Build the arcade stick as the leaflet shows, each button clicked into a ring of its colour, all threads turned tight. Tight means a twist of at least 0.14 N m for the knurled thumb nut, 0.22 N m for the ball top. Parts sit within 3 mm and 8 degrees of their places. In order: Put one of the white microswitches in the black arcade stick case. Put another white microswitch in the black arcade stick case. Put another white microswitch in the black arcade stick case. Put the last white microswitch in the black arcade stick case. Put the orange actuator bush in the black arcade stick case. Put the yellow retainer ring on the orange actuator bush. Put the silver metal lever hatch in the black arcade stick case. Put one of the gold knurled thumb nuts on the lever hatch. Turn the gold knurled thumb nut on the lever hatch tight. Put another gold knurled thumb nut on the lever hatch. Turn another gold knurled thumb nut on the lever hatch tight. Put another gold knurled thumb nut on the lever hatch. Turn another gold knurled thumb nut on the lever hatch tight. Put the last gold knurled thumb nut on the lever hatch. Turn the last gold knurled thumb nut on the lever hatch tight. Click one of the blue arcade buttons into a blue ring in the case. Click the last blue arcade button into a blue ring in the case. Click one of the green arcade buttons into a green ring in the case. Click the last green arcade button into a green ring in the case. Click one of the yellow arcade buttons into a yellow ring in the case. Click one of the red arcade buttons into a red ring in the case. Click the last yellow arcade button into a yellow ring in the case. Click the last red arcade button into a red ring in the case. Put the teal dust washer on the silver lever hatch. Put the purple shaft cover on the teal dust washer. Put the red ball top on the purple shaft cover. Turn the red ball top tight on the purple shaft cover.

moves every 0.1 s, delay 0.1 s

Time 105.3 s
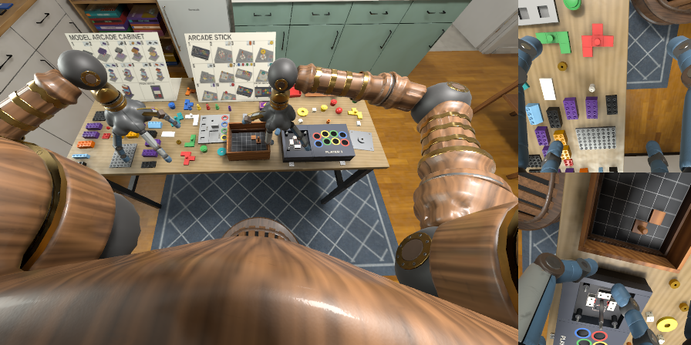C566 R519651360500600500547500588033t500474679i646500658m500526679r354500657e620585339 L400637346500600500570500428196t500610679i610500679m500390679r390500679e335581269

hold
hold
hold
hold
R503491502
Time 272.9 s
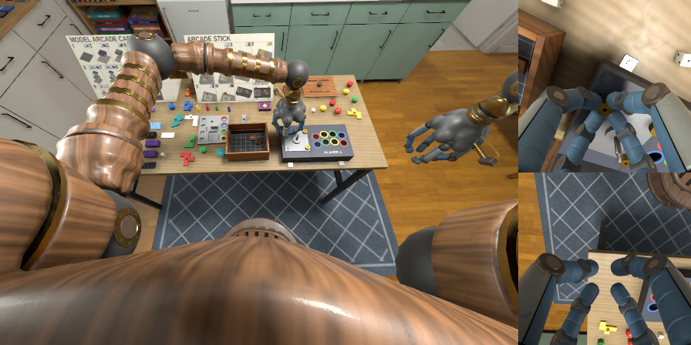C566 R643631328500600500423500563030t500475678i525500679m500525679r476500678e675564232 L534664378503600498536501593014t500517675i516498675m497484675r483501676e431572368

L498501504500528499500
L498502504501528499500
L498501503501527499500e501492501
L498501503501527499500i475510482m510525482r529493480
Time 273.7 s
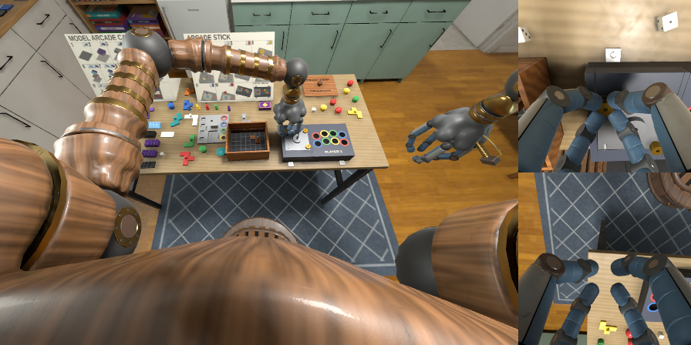C566 R643630328500600500423500563030t500475678i525500679m500525679r476500678e675563232 L534663378504600497568499573014t500518675i516499674m497484675r483502676e430571368

hold
L499502502500506501500
L499502502500512501500
L499502502501515500500t499486491i475511482m511524482r529490478
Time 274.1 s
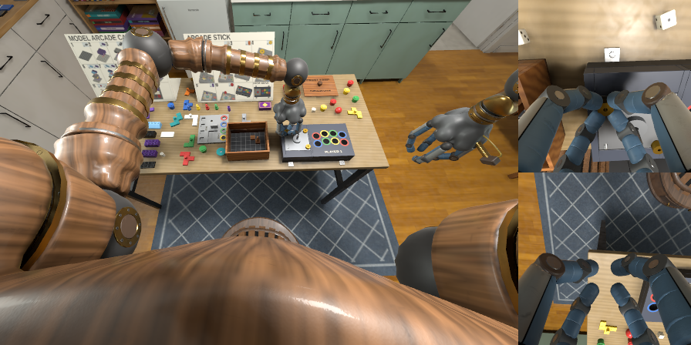C566 R643630328500600500423500563030t500475678i525500679m500525679r476500678e675563232 L534663378504600497573499568014t500518675i516499674m497484675r483502676e430571368

L499502502501514500500e503491501
L499502502500509500500t499486491i475512482m512524482r530490478
Lt499485492i475512483m512524483
Lt499486492
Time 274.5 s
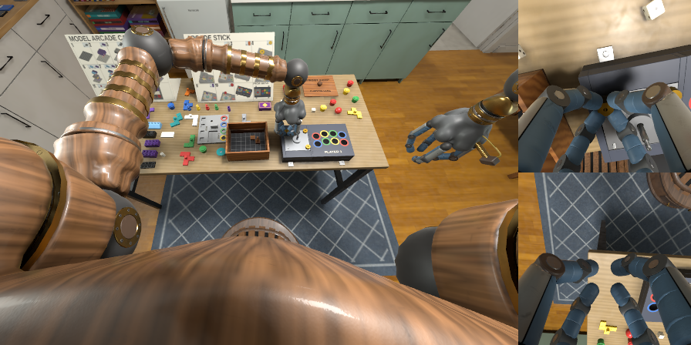C566 R643630328500600500423500563030t500475678i525500679m500525679r476500678e675563232 L534663378504600497581498558014t500518675i516499674m498484674r483502676e431570368

Lt499485492r530489478
L499502501500500500500t499485491i475512482
Lt499485491
Lt499485491i475512482r530489477
Lt499485491
L499502501500500500500t499485491
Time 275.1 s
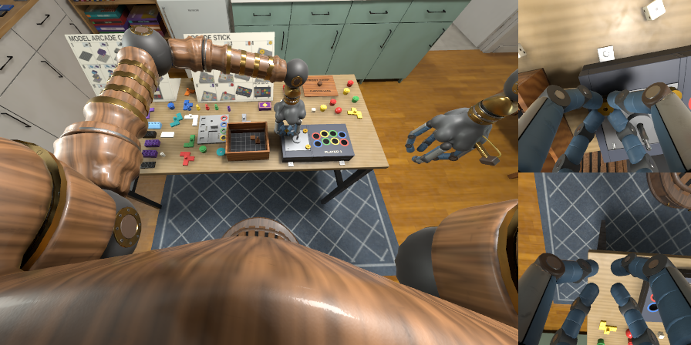C566 R643630328500600500423500563030t500475678i525500679m500525679r476500678e675563232 L534663378504600498580498559015t500519676i516500675m499485674r483502676e430570368

Lt499485491i475513482r530488477
Lt498485491
Lt498485491
Lt499486492i475509483m507523484r530491478
Lt499493496i488504493m504511493r515496491
Lt500501500i500499500m500501500r501500500
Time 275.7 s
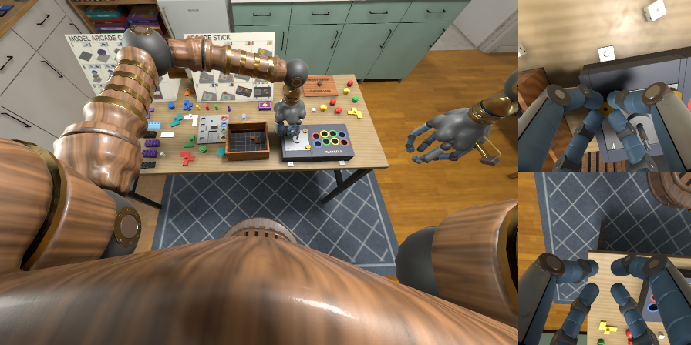C566 R643630328500600500423500563030t500475678i525500679m500525679r476500678e675563232 L534663378504600498580498560015t500519676i517500675m499484675r483501676e430570368

Lm500499500r499500500
hold
Li499501499r501499499
hold
Lm502502499r502498499
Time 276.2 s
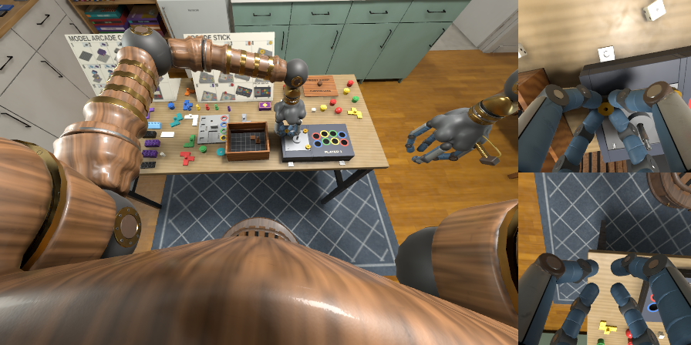C566 R643630328500600500423500563030t500475678i525500679m500525679r476500678e675563232 L534663378504600498580498560019t500520676i518499675m498482675r481502676e430570368

L500497501500502501500r503498499
L500488502500503501500i499502500
L500479502500502502500t500498499
L499473502t500499500i500501500m501500500r500499499
L500475501501500502500t500502502i504499502m500495503r495500502e505476502
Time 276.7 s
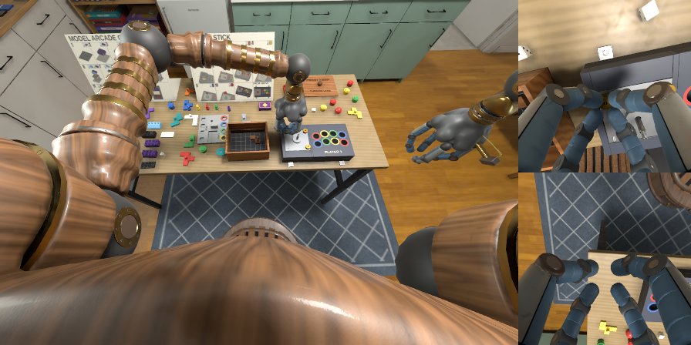C566 R643630328500600500423500563030t500475678i525500679m500525679r476500678e675563232 L534656378501600498582500557016t500520676i517501675m500484674r483501676e431565368

L500480501501500502500t500504503i506499503m500493504r494500503
L500488501t500505502i506499503m500493503r494500503
Li504500502m500495502
Li503500501r497500501
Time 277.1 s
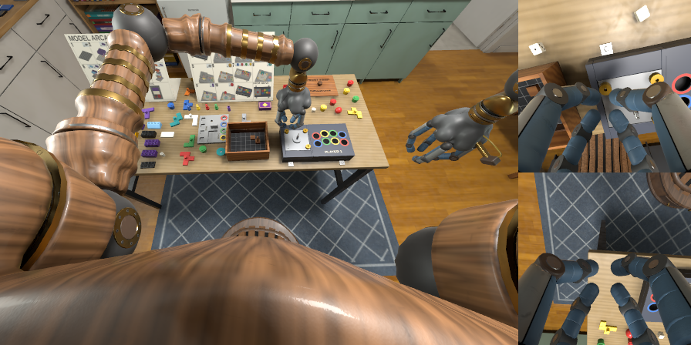C566 R643630328500600500423500563030t500475678i525500679m500525679r476500678e674563232 L534648378500600500582500557025t500523678i522500678m500478678r478500678e432560369

Lt500501501
hold
B500504496
Lm500499500 B501514486
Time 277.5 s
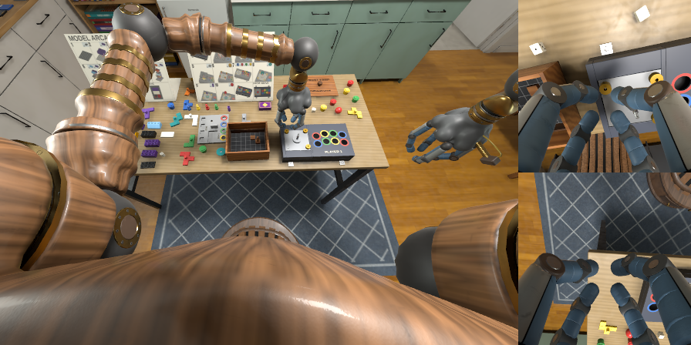C566 R643630328500600500423500563030t500475678i525500679m500525679r476500678e674563232 L534648378499600500582501557030t500525679i525500679m500476679r475500679e432560369

L498501501 B502528472
B503542459
B505552449
B505558444
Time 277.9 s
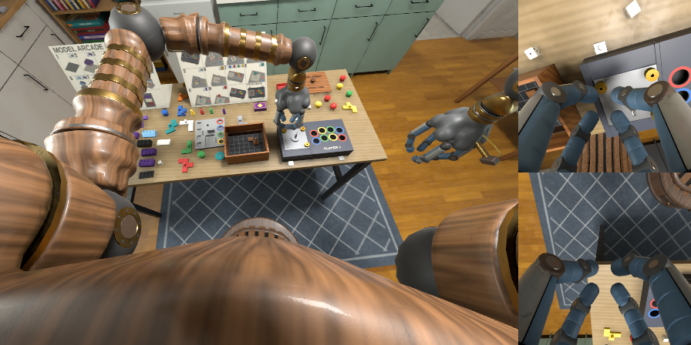C566 R640630327500600500423500563030t500475678i525500679m500525679r476500678e671563230 L531648377499600500582501557031t500525679i525500679m500475679r475500679e427560367

B504560442
B504559442
B504555445
B503547452
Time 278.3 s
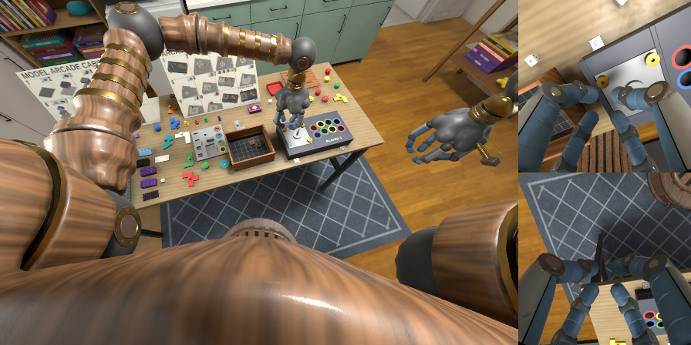C566 R641630327500600500423500563030t500475678i525500679m500525679r476500678e673563230 L532648376500600500582500557031t500525679i525500679m500475679r475500679e429560367

B502536463
B502524476
B501510489
hold
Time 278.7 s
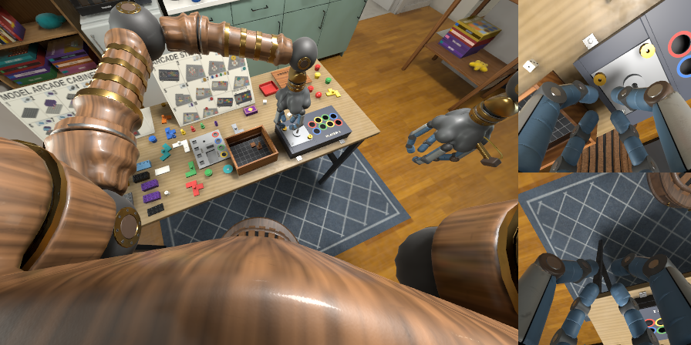C566 R642630326500600501423500563030t500475678i525500679m500525679r476500678e674563229 L533648376500600500582500557031t500525679i525500679m500475679r475500679e430560367

hold
hold
hold
hold
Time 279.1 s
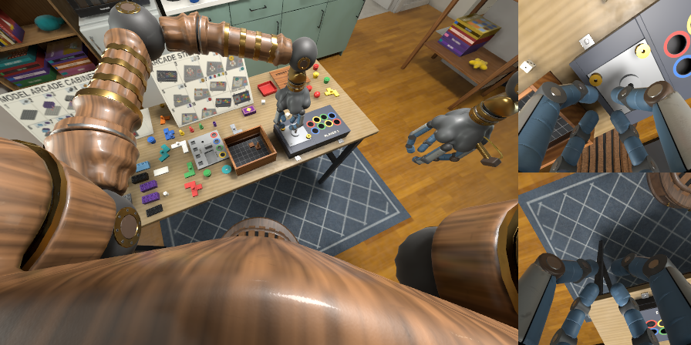C566 R641630326500600501423500563030t500475678i525500679m500525679r476500678e672563230 L532648376499600500582501557031t500525679i525500679m500475679r475500679e428560367

hold
hold
hold
hold
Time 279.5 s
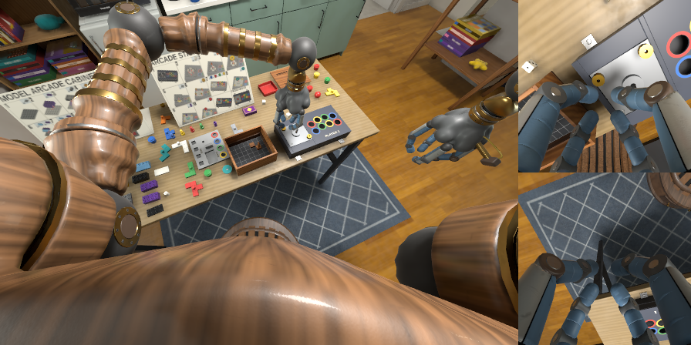C566 R641630326500600500423500563030t500475678i525500679m500525679r476500678e673563229 L532648376500600500582501557031t500525679i525500679m500475679r475500679e428560367

L487499502500492500500
L474496504500482500500
L461492505500473500500e471488495
L451490506500466500500e463486492
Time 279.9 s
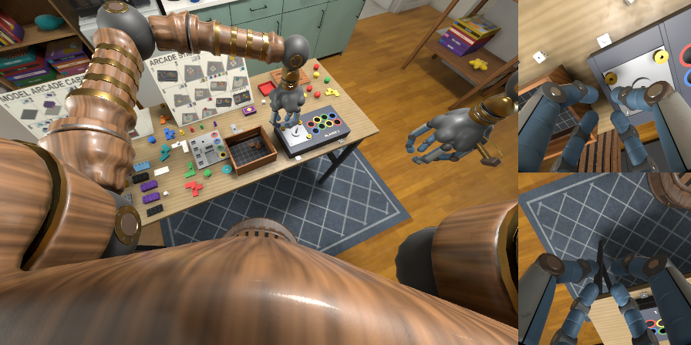C566 R641630326500600500423500563030t500475678i525500679m500525679r476500678e672563229 L522645377500600500566500575031t500525679i525500679m500475679r475500679e419558365

L442488507499459500500e453485487
L437487507499454500500e449485483
L434486508499453500500e449484479
L433485508499453501500e451482476
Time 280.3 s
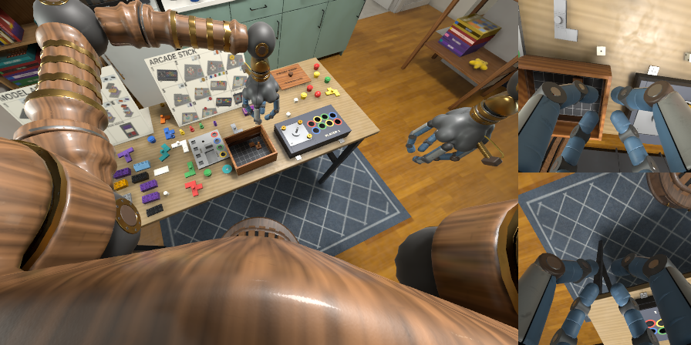C566 R641630326500600500423500563030t500475678i525500679m500525679r476500678e673563229 L496639380501600500505500600031t500525679i525500679m500475679r475500679e394552356

L433487508499452501500e454482473
L434486508499452501500e456480470
L434486508499452501500e457481467
L434487508499453500500e461481465
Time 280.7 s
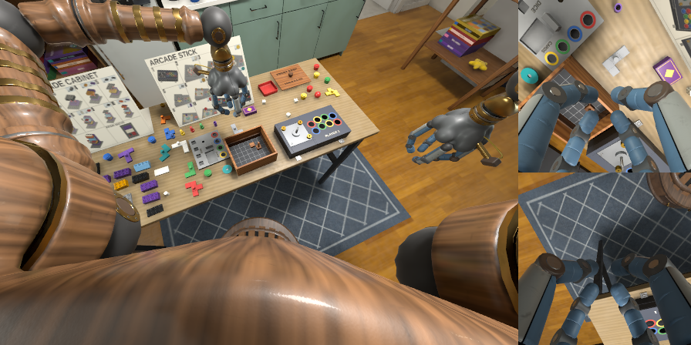C566 R641630326500600500423500563030t500475678i525500679m500525679r476500678e673563229 L471633382501600500445500583031t500525679i525500679m500475679r475500679e377547346

L434487508499453501500e466480465
L434486508499452501500e468480463
L434486508500452501500e472481463
L434486508500453501500e475479462
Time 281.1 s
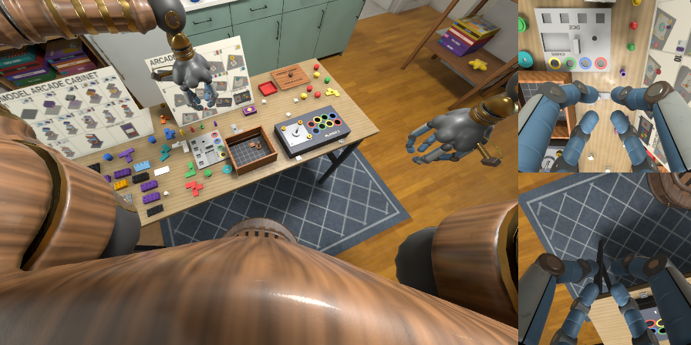C566 R642630326500600500423500563030t500475678i525500679m500525679r476500678e673563229 L439625385501600500401501516031t500525679i525500679m500475679r475500679e355540324

L434486508499453500500e480479464
L437487508499453500500e484480467
L445490508500453501500e489479472
L455492508500453501500e495480480
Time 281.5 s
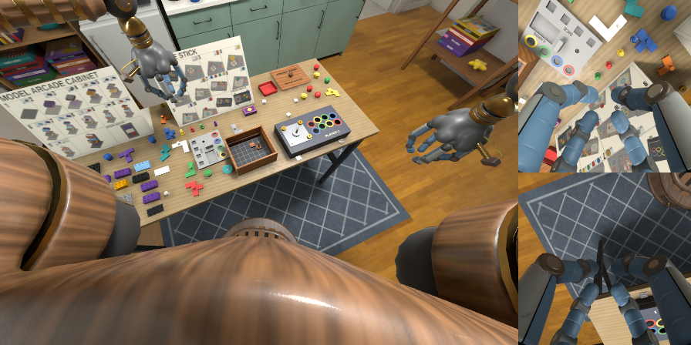C566 R642630327500600500423500563030t500475678i525500679m500525679r476500678e673563230 L413619388501600501415501447031t500525679i525500679m500475679r475500679e347533309

L462493509499451501500e498481486
L463494512499454501500e500483490
L459494519500471500500e500489493
L454494526e500497498
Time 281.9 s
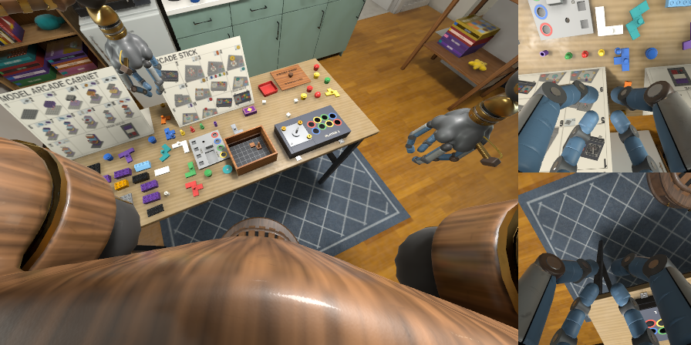C566 R642630327500600500423500563030t500475678i525500679m500525679r476500678e673563230 L398616392500600500459500409031t500525679i525500679m500475679r475500679e346529305

L454495534e503502507
L459497540e507504515
L465499545e512505524
L470500549e516506529
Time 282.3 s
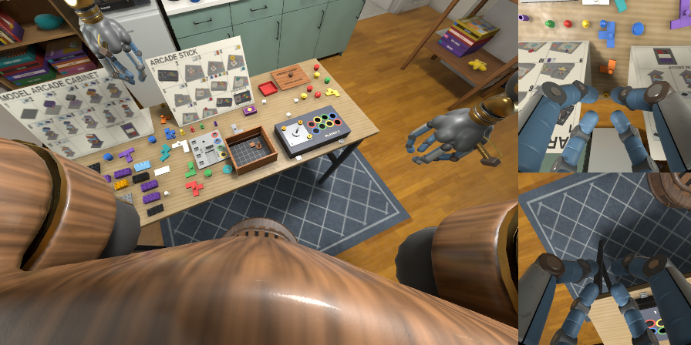C566 R642630327500600500423500563030t500475678i525500679m500525679r476500678e673563230 L379613406501600500463500407031t500525679i525500679m500475679r475500679e347532308

L473501551e521508536
L475503552e525510539
L477506550e527511538
L479510547e530511538
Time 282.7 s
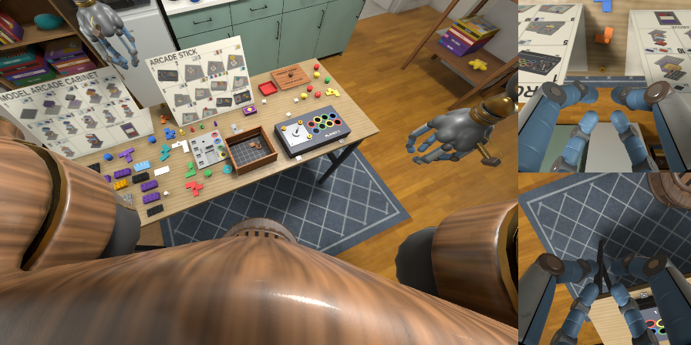C566 R642630326500600500423500563030t500475678i525500679m500525679r476500678e673563229 L368612427501600499463500407031t500525679i525500679m500475679r475500679e356538323

L484521538
L489534527
L493543516
L497547508
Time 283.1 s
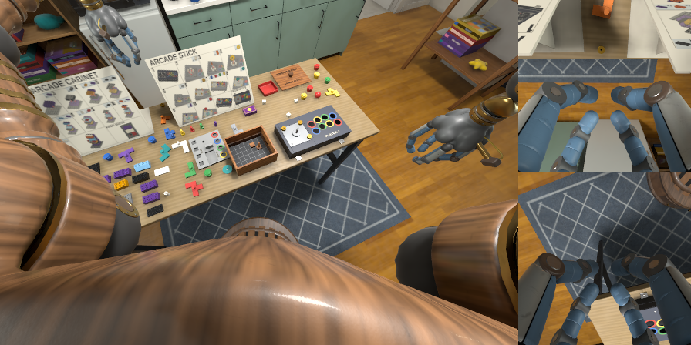C566 R642630326500600500423500563030t500475678i525500679m500525679r476500678e673563229 L361624441501600499463500407031t500525679i525500679m500475679r475500679e368551339

L500549504e497516500
L500548502e497513499
L501544501e496515498
L501540499e494513496
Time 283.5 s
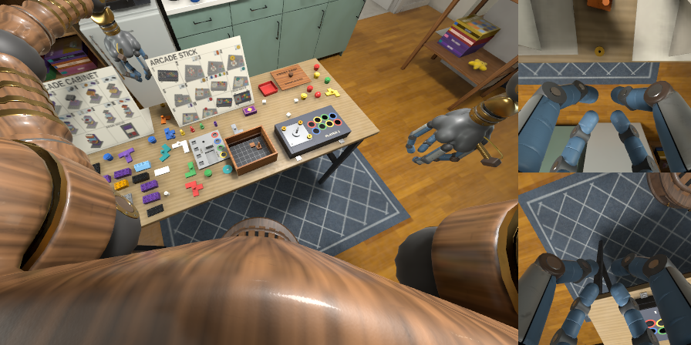C566 R642630326500600500423500563030t500475678i525500679m500525679r476500678e673563229 L362644441500600500462500407031t500525679i525500679m500475679r475500679e369561340

L503535496
L504531493
L506528491
L508526490
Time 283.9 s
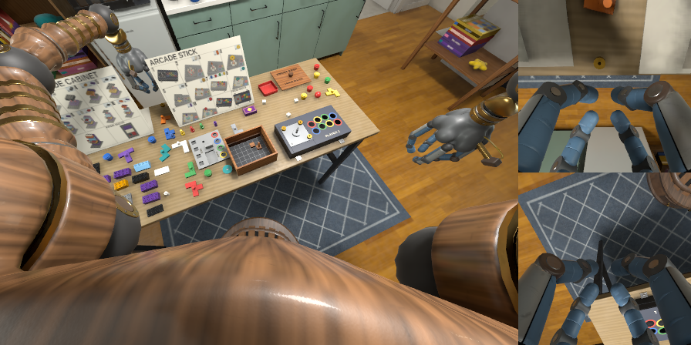C566 R642630326500600500423500563030t500475678i525500679m500525679r476500678e673563229 L364657438500600500462500407031t500525679i525500679m500475679r475500679e366566338

L508524489
L508522490
L504515494
hold
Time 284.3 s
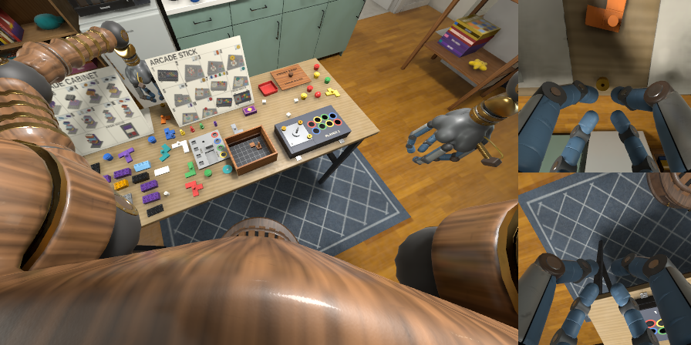C566 R642630326500600500423500563030t500475678i525500679m500525679r476500678e673563229 L367665434500600500462500407031t500525679i525500679m500475679r475500679e363569335

hold
L502509499e498493500
L504516497e497497498
L504518497
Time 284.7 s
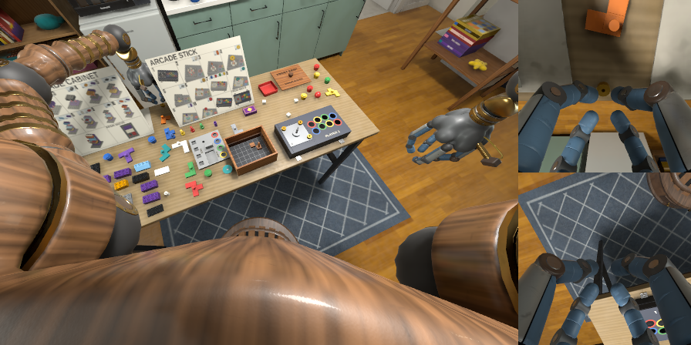C566 R642630326500600500423500563030t500475678i525500679m500525679r476500678e673563229 L368668432500600500462500407031t500525679i525500679m500475679r475500679e362570334

L502518498
L500517499
L499515501
L499509502
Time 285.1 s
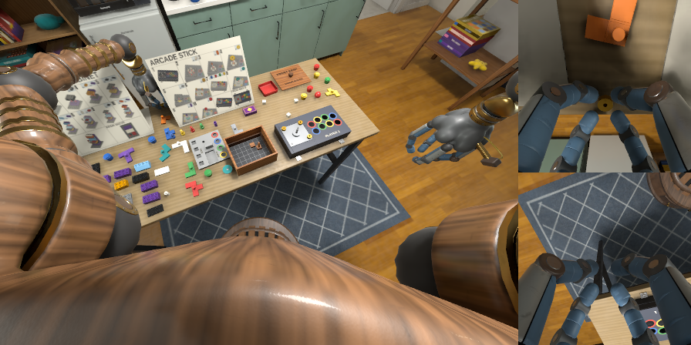C566 R642630326500600500423500563030t500475678i525500679m500525679r476500678e673563229 L369674431500600500462500407031t500525679i525500679m500475679r475500679e363574334

hold
L499503501
Lt500497500i498500500m500502500r503500500
Lt500491500i492500500m500508500r509500500
Lt500493500i494500500m500506500r506500500
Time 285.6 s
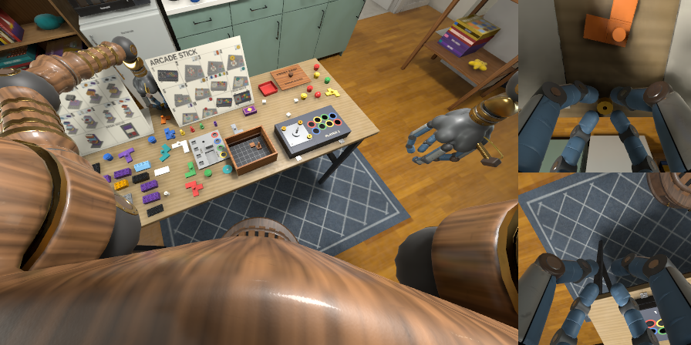C566 R642630326500600500423500563030t500475678i525500679m500525679r476500678e673563229 L369675431500600500462500407029t500524679i524500679m500475679r476500679e363574334

Lt500496498i494500498m500506498r506500497
Lt500494496i490500495m500510495r510500495
Li491500495
Li492499496m500508496r508500496
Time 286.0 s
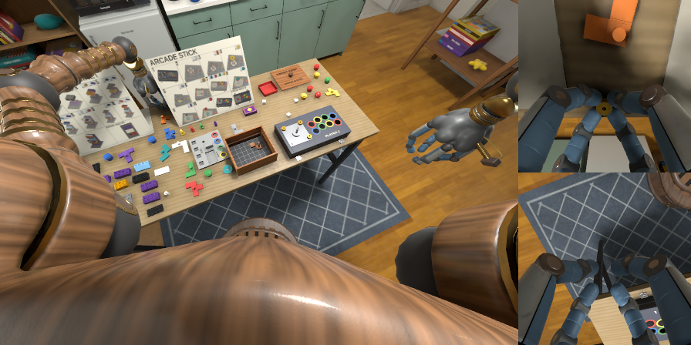C566 R642630326500600500423500563030t500475678i525500679m500525679r476500678e673563229 L369675431500600500462500407018t500518678i519501678m501481678r482500678e363574334

hold
Lm499507497
hold
hold
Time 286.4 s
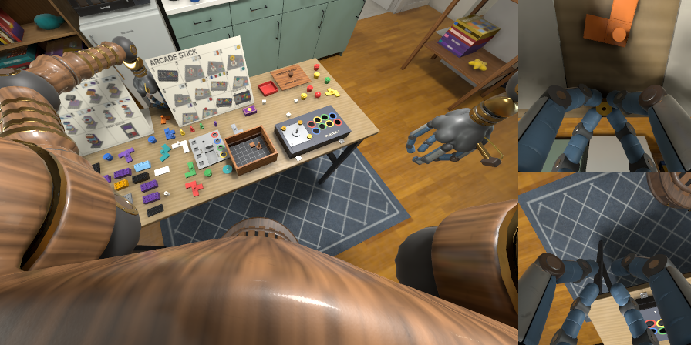C566 R642630326500600500423500563030t500475678i525500679m500525679r476500678e673563229 L369675431500600500462500407018t500518678i519501678m501481678r482500678e363574334

L497492504
L494481507m499508496r507501497
L491475510e500480503
L490475513e504479507
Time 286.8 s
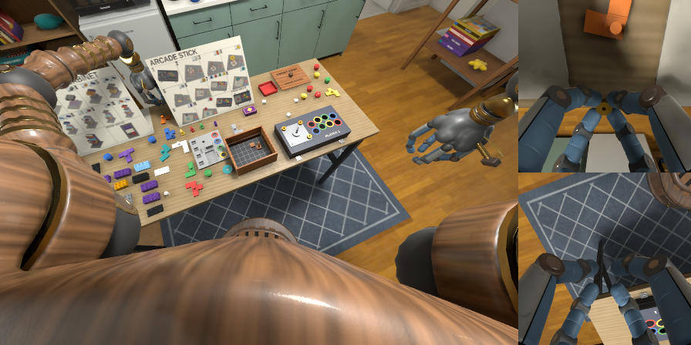C566 R642630326500600500423500563030t500475678i525500679m500525679r476500678e673563229 L367667433500600501462501407018t500518678i519500678m501481678r482500678e363571334

L489473517499499500500
L487470520
L489467518
L491464513
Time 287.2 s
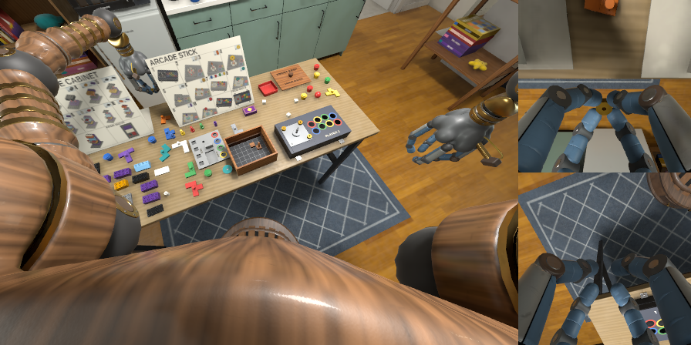C566 R642630326500600500423500563030t500475678i525500679m500525679r476500678e673563229 L362653440500600500463500407018t500518678i519500678m500481678r482500678e369566340

Re500501495 L494459508e500471500
L496454504e497467497
L498453502e497467496
L499453502e498469495
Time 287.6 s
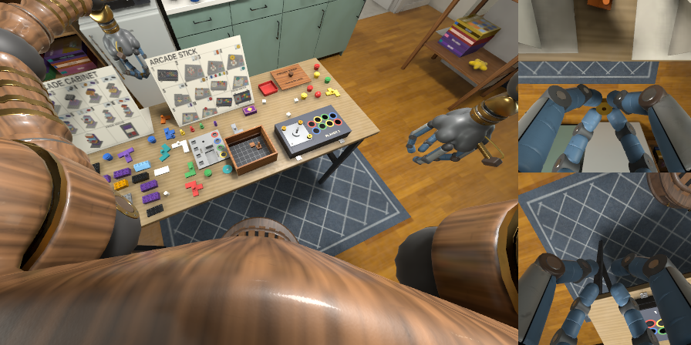C566 R642630326500600500423500563030t500475678i525500679m500525679r476500678e673563229 L361633442500600500463500407018t500518678i519500678m500481678r482500678e369555340

L501454499e496469492
L503457493e491467486
L508469479
L514482467
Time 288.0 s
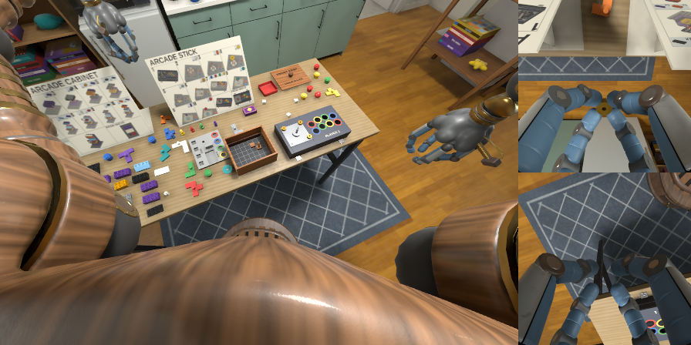C566 R642630326500600500423500563030t500475678i525500679m500525679r476500678e673563229 L363614437500600500463500407018t500518678i519500678m500481678r482500678e365543334

L518492457t500496498m498509495e467475456
L521499451e469476454
L524502448e473478455
L527503448e477480456
